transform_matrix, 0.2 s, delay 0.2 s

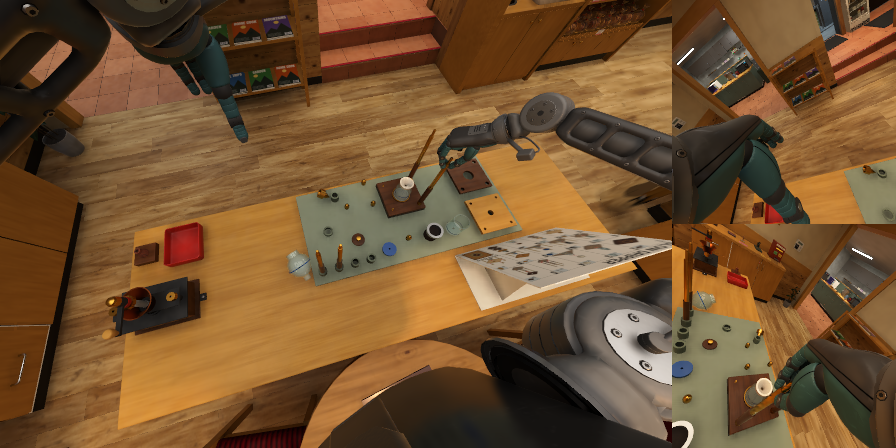R 393 -514 271, -1 0 -100, 83 55 -1, 3, tips 15 37 124, 24 57 125, 6 54 125, -10 41 58. L 531 -39 564, 0 0 -100, -100 0 0, 96, tips 15 12 123, 21 -106 124, 4 -106 125, -13 -107 122. Head -31 67. Camera 210 -30 794, 33 -20 -92, -52 -86 0
right matrix: -0.552 0.834 -0.008 0.393 0.834 0.552 -0.001 -0.514 0.004 -0.007 -1.000 0.271; gripper: 0.003; thumb: 0.015 0.037 0.124; index: 0.024 0.057 0.125; middle: 0.006 0.054 0.125; ring: -0.010 0.041 0.058
left matrix: 0.001 -1.000 -0.001 0.531 -1.000 -0.001 0.000 -0.039 0.000 0.001 -1.000 0.564; gripper: 0.096; thumb: 0.015 0.012 0.123; index: 0.021 -0.106 0.124; middle: 0.004 -0.106 0.125; ring: -0.013 -0.107 0.122
head: -0.541 1.171

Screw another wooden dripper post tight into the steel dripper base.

right matrix: -0.040 0.999 -0.011 0.392 0.999 0.040 0.004 -0.513 0.005 -0.010 -1.000 0.271; gripper: 0.000; thumb: 0.017 0.052 0.119; index: 0.022 0.050 0.122; middle: 0.006 0.048 0.122; ring: -0.010 0.042 0.056
left matrix: 0.001 -1.000 0.000 0.531 -1.000 -0.001 0.000 -0.039 0.000 0.000 -1.000 0.564
